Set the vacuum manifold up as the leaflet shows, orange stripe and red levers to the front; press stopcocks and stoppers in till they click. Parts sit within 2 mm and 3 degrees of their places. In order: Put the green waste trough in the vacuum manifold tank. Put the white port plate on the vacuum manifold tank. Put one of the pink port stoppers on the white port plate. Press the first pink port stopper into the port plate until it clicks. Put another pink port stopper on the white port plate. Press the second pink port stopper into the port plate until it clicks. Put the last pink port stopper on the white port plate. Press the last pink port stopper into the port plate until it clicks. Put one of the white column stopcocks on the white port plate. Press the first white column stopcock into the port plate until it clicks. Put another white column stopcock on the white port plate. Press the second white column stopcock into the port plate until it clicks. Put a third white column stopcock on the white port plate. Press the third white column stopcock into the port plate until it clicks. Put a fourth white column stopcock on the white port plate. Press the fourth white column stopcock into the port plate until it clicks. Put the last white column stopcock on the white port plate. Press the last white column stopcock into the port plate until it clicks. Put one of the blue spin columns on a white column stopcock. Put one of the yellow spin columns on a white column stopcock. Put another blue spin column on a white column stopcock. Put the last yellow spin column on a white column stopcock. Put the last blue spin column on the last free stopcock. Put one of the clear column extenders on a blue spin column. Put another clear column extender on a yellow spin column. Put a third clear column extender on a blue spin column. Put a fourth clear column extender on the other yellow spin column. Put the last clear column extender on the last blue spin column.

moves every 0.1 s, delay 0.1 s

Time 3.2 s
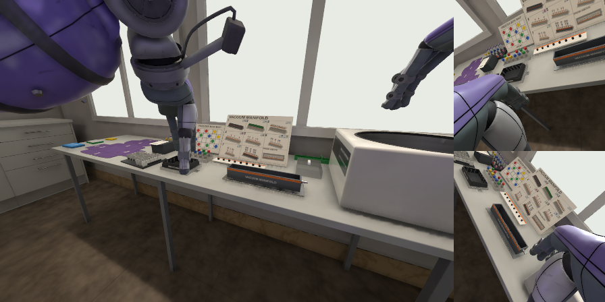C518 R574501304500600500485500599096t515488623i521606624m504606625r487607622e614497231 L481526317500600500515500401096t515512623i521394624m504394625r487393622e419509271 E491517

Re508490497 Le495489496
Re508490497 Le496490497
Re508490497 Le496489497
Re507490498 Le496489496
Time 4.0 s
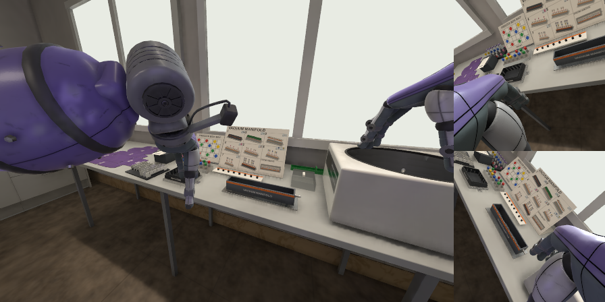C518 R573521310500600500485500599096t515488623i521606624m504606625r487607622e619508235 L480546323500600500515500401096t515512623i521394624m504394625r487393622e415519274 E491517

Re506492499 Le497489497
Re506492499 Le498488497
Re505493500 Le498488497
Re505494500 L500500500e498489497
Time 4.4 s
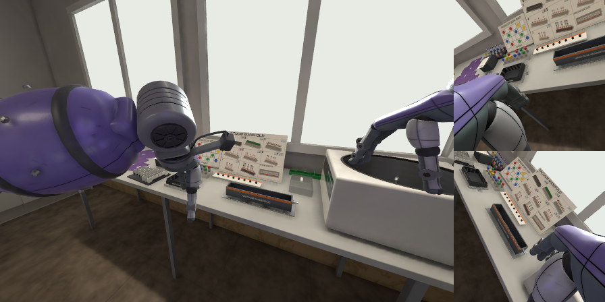C518 R572531312500600500485500599096t515488623i521606624m504606625r487607622e621514237 L479555325500600500515500401096t515512623i521394624m504394625r487393622e414524275 E491517

Re505494500 Le498489497
R500499500e505494500 Le498488497
Re504494500 Le499488497
Re504496500 Le499490498
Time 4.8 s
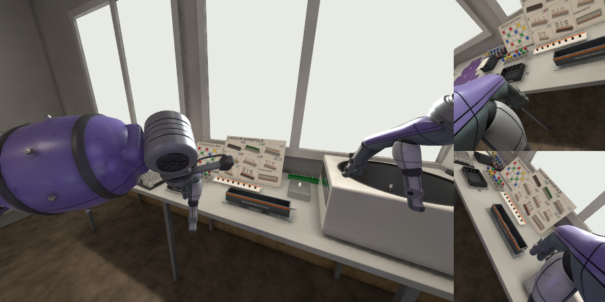C518 R572540314500600500485500599096t515488623i521606624m504606625r487607622e622521239 L479564327500600500515500401096t515512623i521394624m504394625r487393622e413528276 E491517

Re503497501 Le499491498
Re503498501 L500499500e499491498
R500500499e502498501 Le499493498
Re502498500 Le499493499
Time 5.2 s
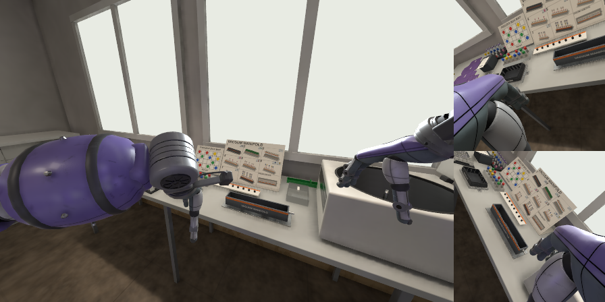C518 R572547316500600500485500599096t515488623i521606624m504606625r487607622e624527241 L479571329500600500515500401096t515512623i521394624m504394625r487393622e412531277 E491517

R500499500e501499501 Le500494499
Re501500501 Le500495499
Re501499501 Le500495499
L500498500
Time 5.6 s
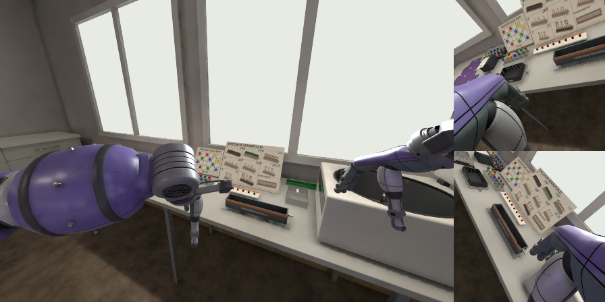C518 R572551317500600500485500599096t515488623i521606624m504606625r487607622e624531242 L479575330500600500515500401096t515512623i521394624m504394625r487393622e412533277 E491517

hold
hold
hold
hold
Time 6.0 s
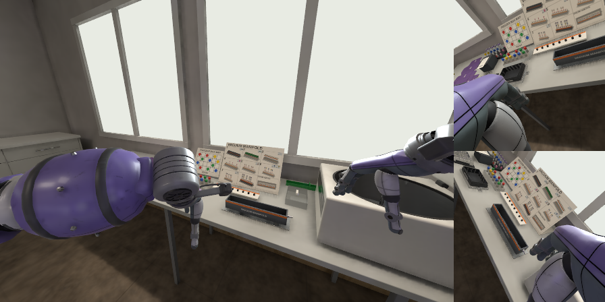C518 R572551317500600500485500599096t515488623i521606624m504606625r487607622e624531242 L479576330500600500515500401096t515512623i521394624m504394625r487393622e412534277 E491517

hold
E499500
E485505
E458515
E424528
E392539
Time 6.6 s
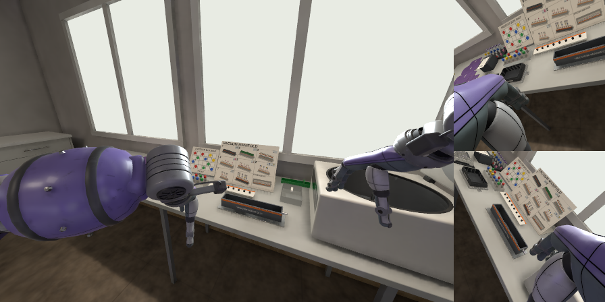C519 R563551323500600500476500597096t515488623i521606624m504606625r487607622e622531254 L469575328500600500524500403096t515512623i521394624m504394625r487393622e407533269 E486519

E371546
E363549
E372546
E395537
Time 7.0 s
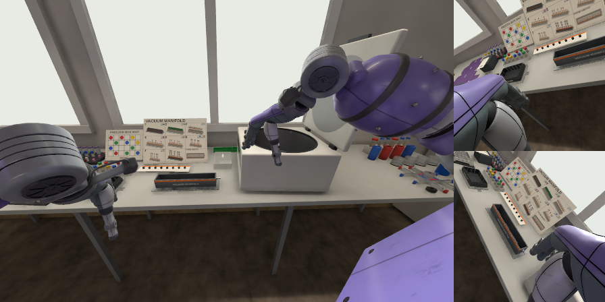C530 R505546343500600500430500572096t515488623i521606624m504606625r487607622e591526312 L421570299500600500570500428096t515512623i521394624m504394625r487393622e398528217 E456530

E431524
hold
hold
hold
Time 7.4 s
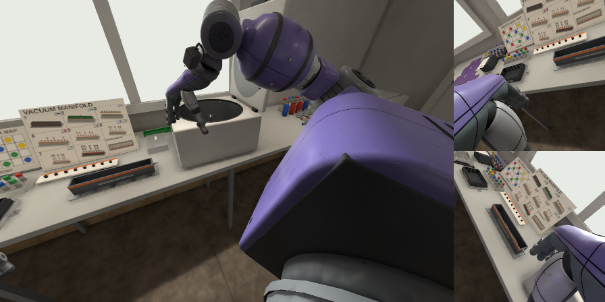C536 R470543340500600500412500548096t515488623i521606624m504606625r487607622e561523336 L403567273500600500588500452096t515512623i521394624m504394625r487393622e405525188 E438536

hold
hold
hold
R509497497 L496499488
R518495493 L490498475
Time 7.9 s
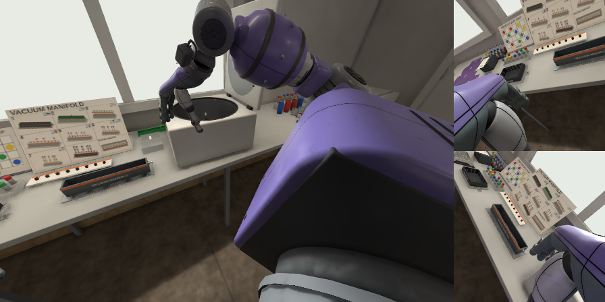C537 R469543339500600500412500547096t515488623i521606624m504606625r487607622e559526337 L403567272500600500588500453096t515512623i521394624m504394625r487393622e405525186 E438536

R526492490 L484496458e501499456
R530492489 L479495446e504499441
R527493490 L476494439e510499436
R521496492e502509498 L477496438e515504436
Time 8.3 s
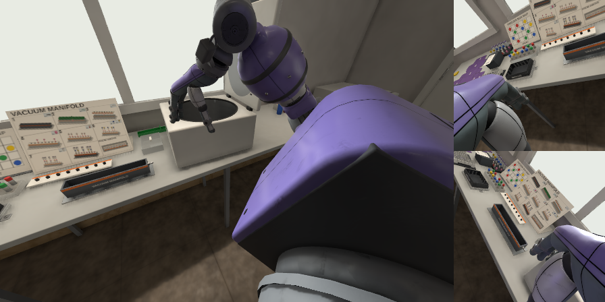C537 R480540336499600500412499547096t515488623i521606624m504606625r487607622e554545339 L395566253500600500588500453096t515512623i521394624m504394625r487393622e407526163 E438536

R512496496e505499498 L476492439e521502439
L477496439e525505442
L477494441e528504447
L478495445e528503455
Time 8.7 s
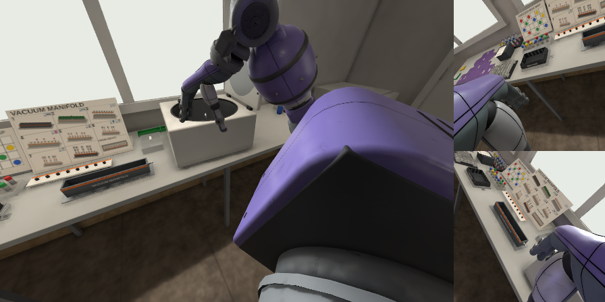C537 R484540334500600500412500547096t515488623i521606624m504606625r487607622e555546338 L385564228500600500588500453096t515512623i521394624m504394625r487393622e417528139 E438536

L484497458
L490497473
L495499488
hold
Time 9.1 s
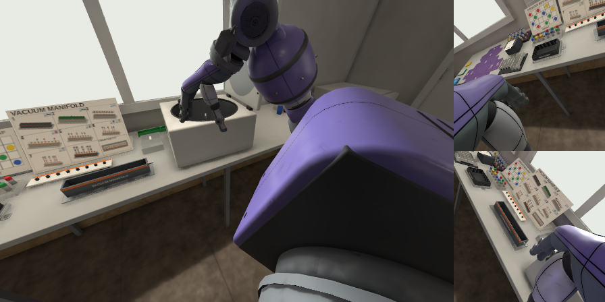C537 R484540334500600500412500547096t515488623i521606624m504606625r487607622e555545338 L379562212500600500588500453096t515512623i521394624m504394625r487393622e424529129 E438536

hold
hold
L500500500 B501500498
B504499493
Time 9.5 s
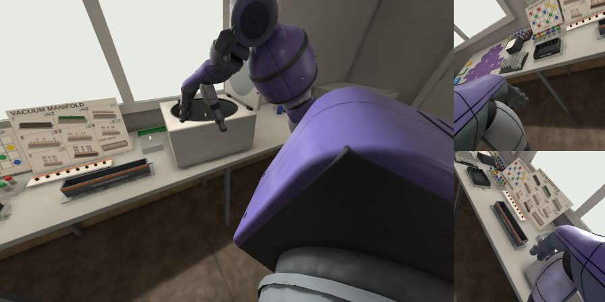C537 R484540334500600500412500547096t515488623i521606624m504606625r487607622e555545338 L379562212500600500588500453096t515512623i521394624m504394625r487393622e424529129 E438536

B509499486
B514498479
B519497471
B524495463
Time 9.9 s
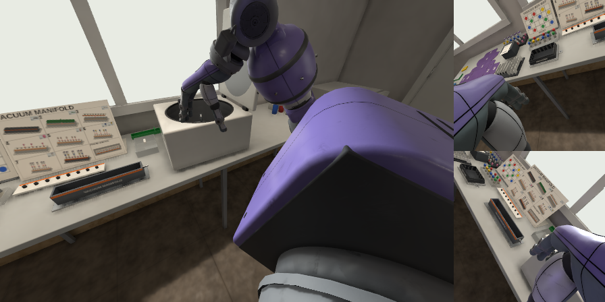C536 R484540334500600500412500547096t515488623i521606624m504606625r487607622e555545339 L379562212500600500588500453096t515512623i521394624m504394625r487393622e424529130 E438536

B529495457
B532494451
B536493444
B540492438
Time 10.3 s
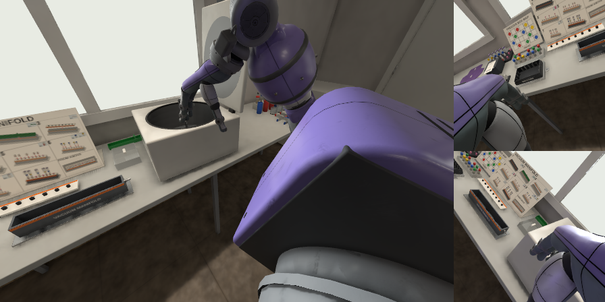C536 R484540334500600500412500547096t515488623i521606624m504606625r487607622e555545339 L379563212500600500588500453096t515512623i521394624m504394625r487393622e424529130 E438536

B543491434
B546490428
B549489423
B551489420
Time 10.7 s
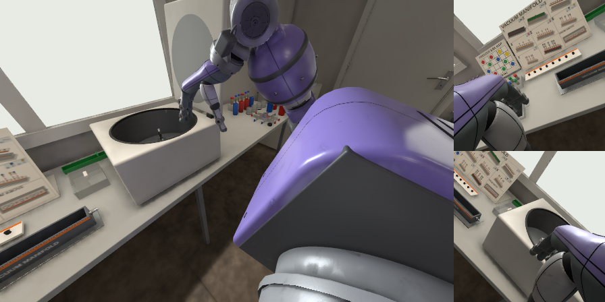C536 R484540334500600500412500547096t515488623i521606624m504606625r487607622e555545339 L379563212500600500588500453096t515512623i521394624m504394625r487393622e424529130 E438536

B553489418
B554488416
B556487414
B555487414
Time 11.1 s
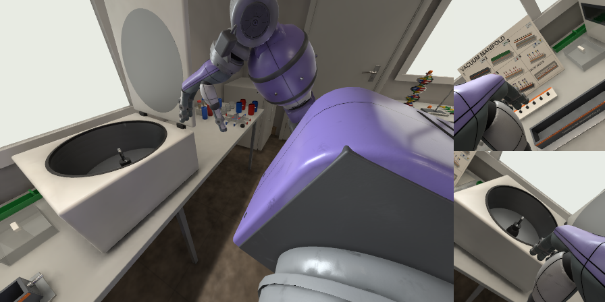C536 R484540334500600500412500547096t515488623i521606624m504606625r487607622e555545339 L379563212500600500588500453096t515512623i521394624m504394625r487393622e424529130 E438536

B555488414
B556487412
B555488415
B554488415
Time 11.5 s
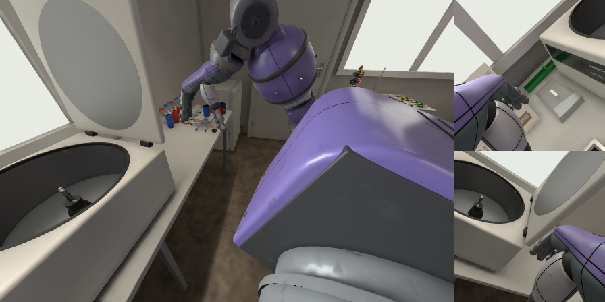C536 R484540334500600500412500547096t515488623i521606624m504606625r487607622e555545339 L379563212500600500588500453096t515512623i521394624m504394625r487393622e424529130 E438536

B553488418
B549489423
B547490427
B544491431
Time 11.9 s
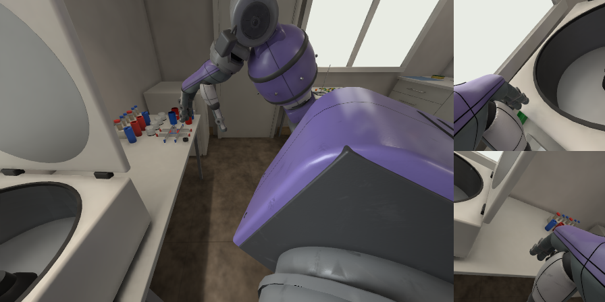C537 R484540334500600500412500547096t515488623i521606624m504606625r487607622e555545338 L379563212500600500588500453096t515512623i521394624m504394625r487393622e424529129 E438536

B541492436
B539492440
B534493447
B531494452
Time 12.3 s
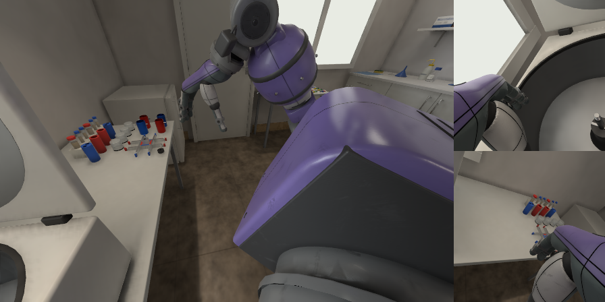C537 R484540334500600500412500547096t515488623i521606624m504606625r487607622e555545338 L379563212500600500588500453096t515512623i521394624m504394625r487393622e424529129 E438536

B526496460
B522497466
B517497473
B512498481
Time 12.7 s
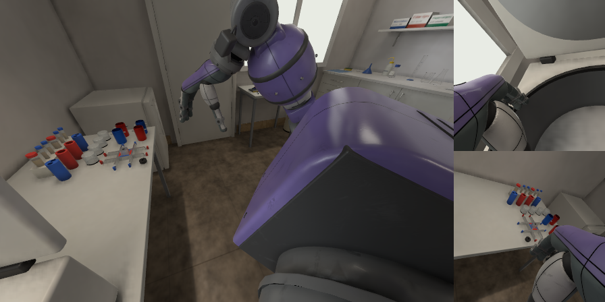C537 R484540334500600500412500547096t515488623i521606624m504606625r487607622e555545338 L379563212500600500588500453096t515512623i521394624m504394625r487393622e424529129 E438536

B508499488
hold
hold
hold
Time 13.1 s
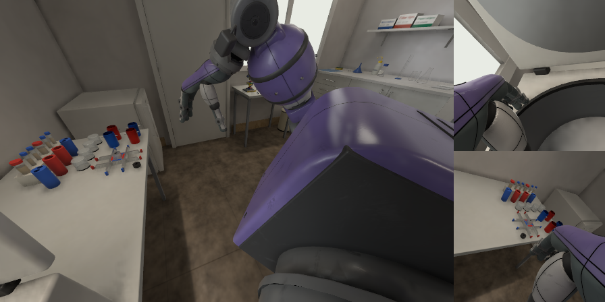C537 R484540334500600500412500547096t515488623i521606624m504606625r487607622e555545338 L379563212500600500588500453096t515512623i521394624m504394625r487393622e424529129 E438536

hold
hold
hold
E506500
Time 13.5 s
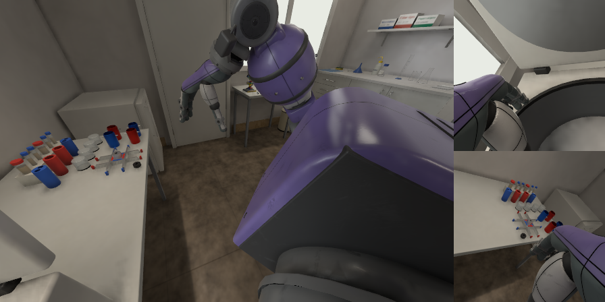C537 R484540334500600500412500547096t515488623i521606624m504606625r487607622e555545338 L379563212500600500588500453096t515512623i521394624m504394625r487393622e424529129 E438536

E521500
E544499
E571498
E598497
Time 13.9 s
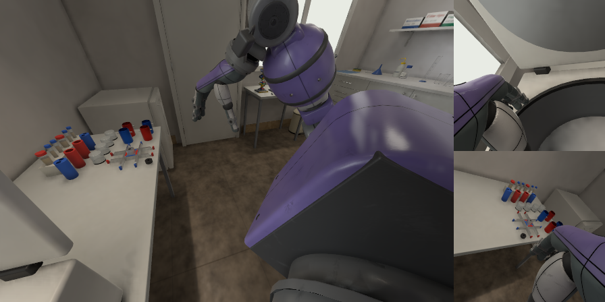C536 R499540335500600500419500559096t515488623i521606624m504606625r487607622e570545329 L378563229500600500581500441096t515512623i521394624m504394625r487393622e411529141 E446536

E623496
E644496
E660496
E672495
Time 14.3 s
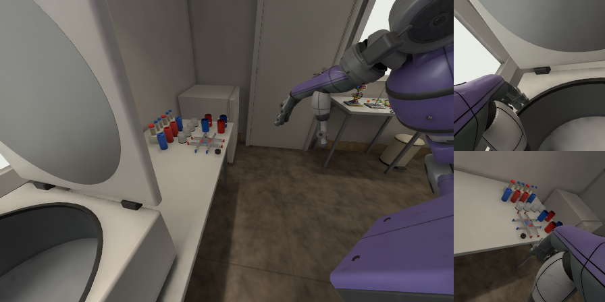C535 R558540318500600500463500593096t515488623i521606624m504606625r487607622e614546275 L398563293500600500537500407096t515512623i521394624m504394625r487393622e379529202 E478535

E678495
E679495
E677495
E669495
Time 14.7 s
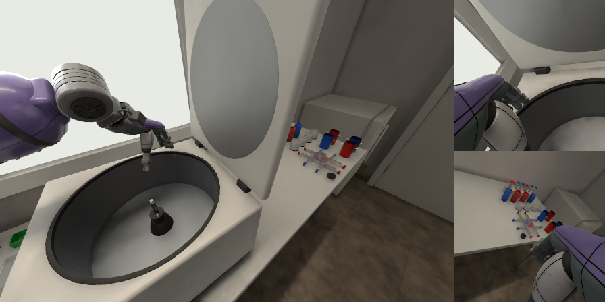C534 R605541253500600500537500593096t515488623i521606624m504606625r487607622e617546183 L472563344500600500463500407096t515512623i521394624m504394625r487393622e395530291 E522534

E656495
E637496
E614497
E590498
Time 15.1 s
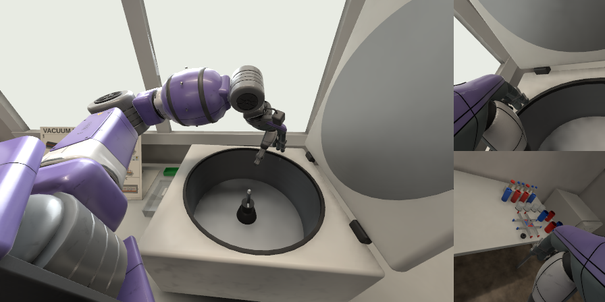C533 R601541186500600500584500554096t515488623i521606624m504606625r487607622e569547122 L546564338500600500416500446096t515512623i521394624m504394625r487393622e452530340 E558533

E562498
hold
hold
hold
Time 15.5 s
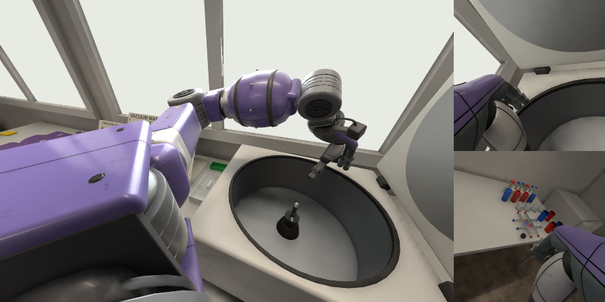C533 R590541166500600500594500535096t515488623i521606624m504606625r487607622e546547110 L568564325500600500406500465096t515512623i521394624m504394625r487393622e477530347 E570532

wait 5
Lr500504501
Li501500500m501500500r500524499
Li502500500m502500500r501558481
Lr502560455
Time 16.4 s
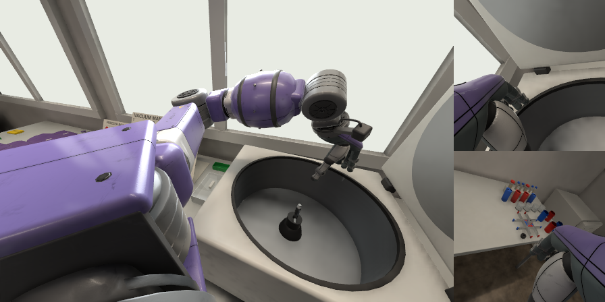C533 R590541165500600500594500534096t515488623i521606624m504606625r487607622e546547110 L569564325500600500406500466096t515512623i522394624m504394625r487408622e478530347 E570532

Li502500500r503540449
hold
hold
Lr500500494
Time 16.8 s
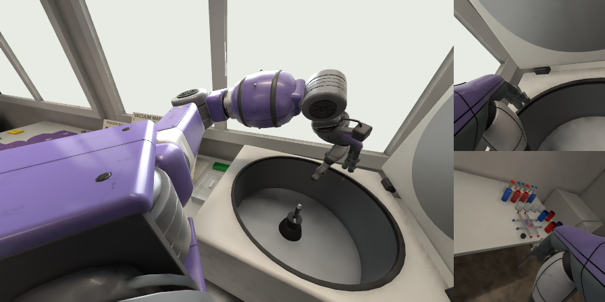C533 R590541165500600500594500534096t515488623i521606624m504606625r487607622e546547110 L569564325500600500406500466096t515512623i524395624m506394625r490461571e478530347 E570532

L498500502t500496501i500507501m500504500r500499496
L493500510500502500500t500491501i500512501m500510500
L485501520501505500500t500489501i500514501m500512500
L476501534502508500500t500487500i500512500m500512500
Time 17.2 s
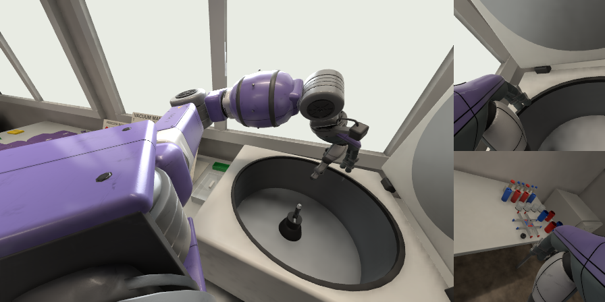C533 R590541165500600500594500534096t515488623i521606624m504606625r487607622e545547110 L567564328500600500405500468089t515506624i524404626m506400625r490460566e473531347 E570532

L469501543502510500500t500488500i500511500m500512500
L465502549502512500500t500487500i500511500m500512500
L463502551502513500500t500486500i500511500m500512500
L464502551503512500500t500488500i500512500m500512500
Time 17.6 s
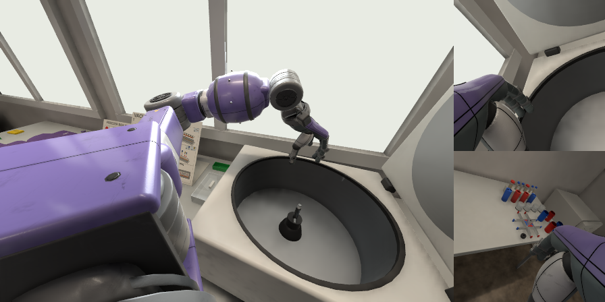C533 R590541165500600500594500534096t515488623i521606624m504606625r487607622e546547110 L554565346500600503402501483059t515491624i524418626m506415625r490460566e455533344 E570532

L464502551503512500500t500489500i500512500m500512500
L463502551503513501500t500491500i500512500m500512500
L463502552503513501500t500491500i500506500m500511500e488503496
L463502552503513500500t500492500i500505500m500505500e495503499
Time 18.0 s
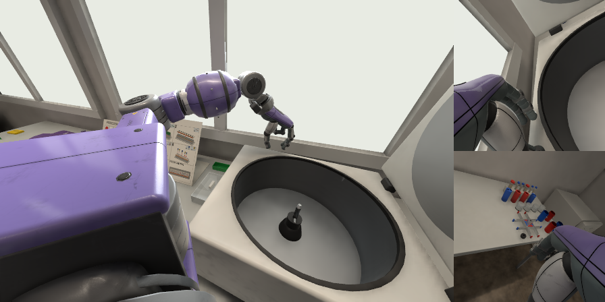C533 R590541165500600500594500534096t515488623i521606624m504606625r487607622e546547110 L538565368501600507400501500032t515478624i524433626m506430625r490460566e446533341 E570532

L464502551503512500500t500497500m500504500e501502501
L464504551503512501500t500497500
L466512547503512501500t500496499i500503499m500504499
L471528541503510500500t499500500i500500499m501501500
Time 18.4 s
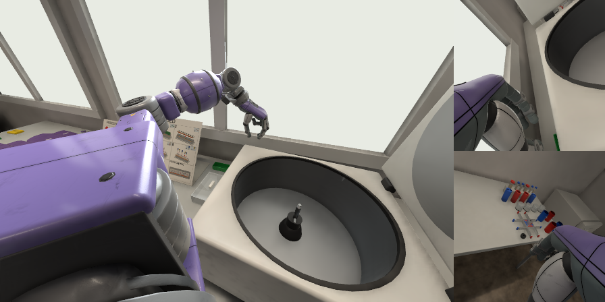C533 R590541165500600500594500534096t515488623i521606624m504606625r487607622e546547110 L523567389503600509402501518022t515472624i524436626m506435625r490460566e449533342 E570532

L478543530502507500500t500499500i500499500
L488553517502504501500
L496553506m500499500
L499543501
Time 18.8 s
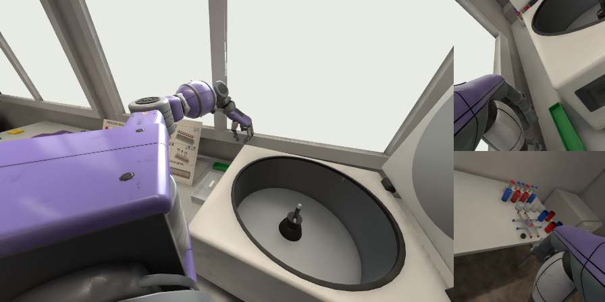C533 R590541165500600500594500534096t515488623i521606624m504606625r487607622e546547110 L515585400503599511404500527020t515471624i524435625m507436625r490460566e452535343 E570532

L499529500
L500513500
L500503500
hold
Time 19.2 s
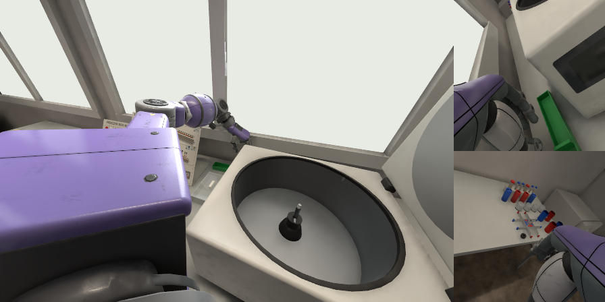C533 R590541165500600500594500534096t515488623i521606624m504606625r487607622e546547110 L515595400503599512404500527020t515471624i524435626m507436625r490460566e453535343 E570532

L500500500
L500503500
L500512500
L500522500
L501529500
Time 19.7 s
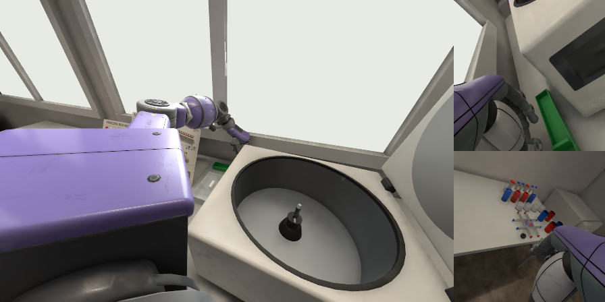C533 R590541165500600500594500534096t515488623i521606624m504606625r487607622e546547110 L515600400503599512404500527020t515471624i524435626m507436625r490460566e454536344 E570532

L501532500
L500533500
L500531500
L500528500
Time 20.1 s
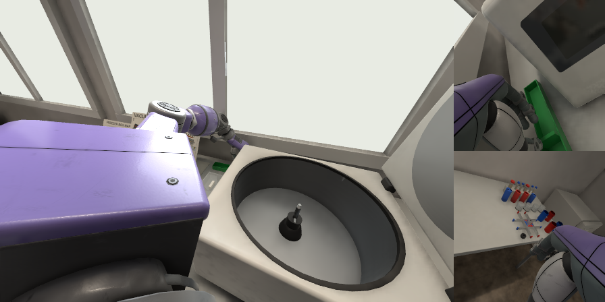C533 R590541165500600500594500534096t515488623i521606624m504606625r487607622e546547110 L515614400503599512404500527020t515471624i524435626m507436625r490460566e459539345 E570532

L500523500
L500520500
L500515500
L501508500
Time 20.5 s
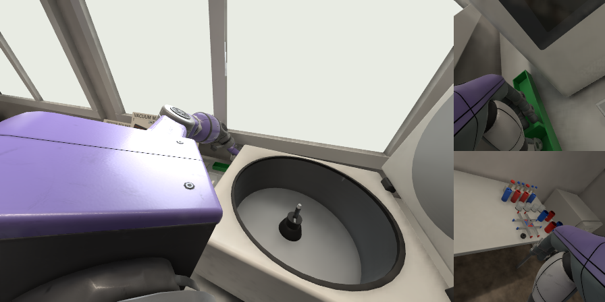C533 R590541165500600500594500534096t515488623i521606624m504606625r487607622e546547110 L515622400503599512404500527020t515471624i524435626m507436625r490460566e463542345 E570532

L500502500
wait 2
Lt500496500i500505500m500504500
Lt500495500i500506500m500505500
Li500506500m500505500
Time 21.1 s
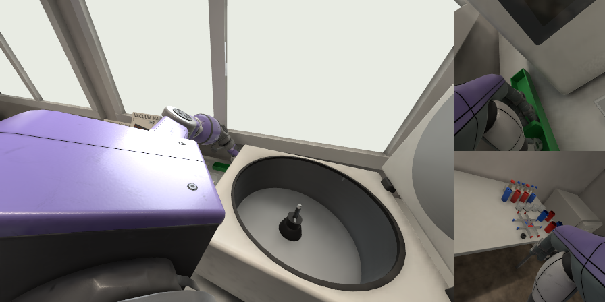C533 R590541165500600500594500534096t515488623i521606624m504606625r487607622e546547110 L515623400503599512404500527017t515469624i524437626m507437625r490460566e463542346 E570532

Lt500496500i500506500m500505500
Lt500496500i500506500m500505500
Lt500496500i500506500m500505500
Lt500496500i500506500m500506500
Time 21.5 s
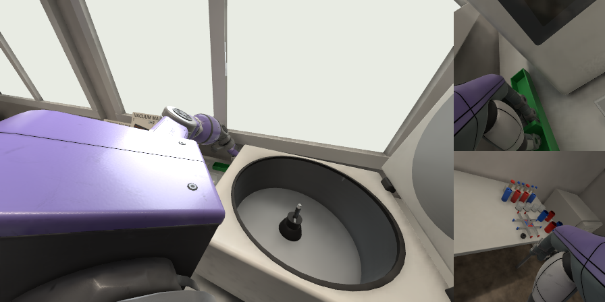C533 R590541165500600500594500534096t515488623i521606624m504606625r487607622e546547110 L515623400503599512404500527005t515464624i524445626m507443626r490460566e463542346 E570532

Lt500499499i499502499m500501499
Lt500494498i499503498m499502498r500500499
Lt501490496i498504497m499503497r500500497
L500496500
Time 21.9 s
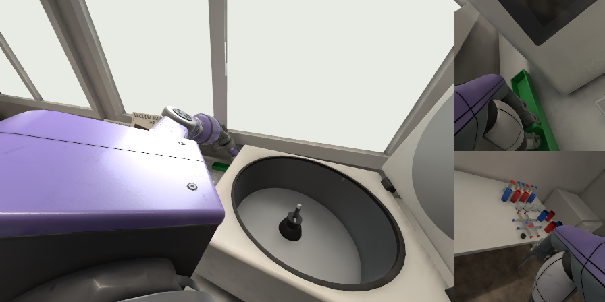C533 R590541165500600500594500534096t515488623i521606624m504606625r487607622e546547110 L515623400503599512404500527003t515465625i523448626m506446625r490460565e463542346 E570532

L500484500t502488497i499503498m500504499r500500497
L501468500t501490497i499505498r500500497
L503452499t501491498
L503441498i499507498r500500497
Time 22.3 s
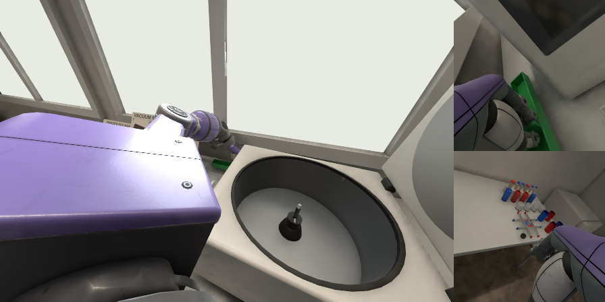C533 R590541165500600500594500534096t515488623i521606624m504606625r487607622e546547110 L516614400503599512404500527002t515462624i524446626m506445625r490460561e458538345 E570532

L503438499
L503439499r500499497
L504439499
L504439497
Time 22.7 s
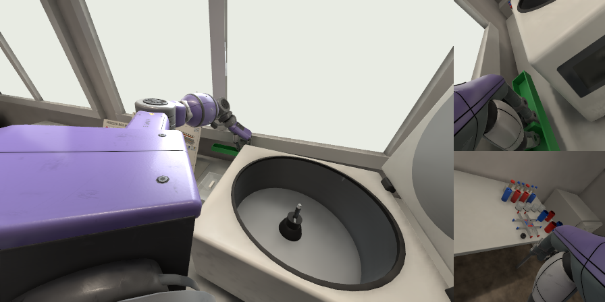C533 R590541165500600500594500534096t515488623i521606624m504606625r487607622e546547110 L517588399503599512404500527002t515463625i524447626m506446625r490459558e452534343 E570532

L505439492r500499498
L507443485
L511450471
L514463458
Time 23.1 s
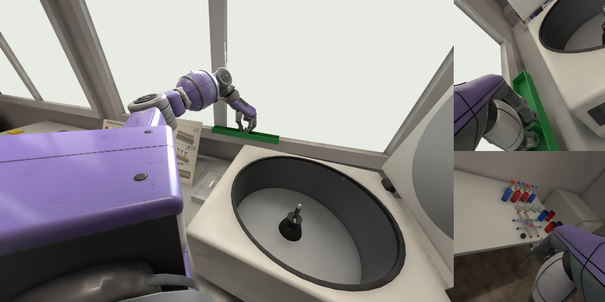C533 R590541165500600500594500534096t515488623i521606624m504606625r487607622e546547110 L520563395503599512404500527002t515463625i524447626m506446625r490458556e451532343 E570532

L515477448e481502494
L517489442e481504493
L518498440
L518501440
